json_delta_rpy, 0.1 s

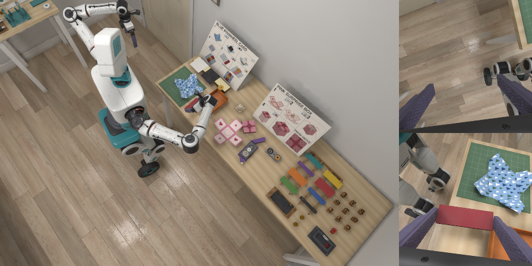R 422 -182 116, -15 51 -85, 96 28 0, 112. L 271 409 234, 0 0 -100, 0 -100 0, 128. Base. Camera -12 -877 1634, 22 30 -93, 86 -50 4

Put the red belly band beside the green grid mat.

{"right": {"position": {"x": -0.7, "y": 0.9, "z": -11.0}, "rotation": {"roll": 0.0, "pitch": 0.0, "yaw": -0.5}, "grip": 0.84}}
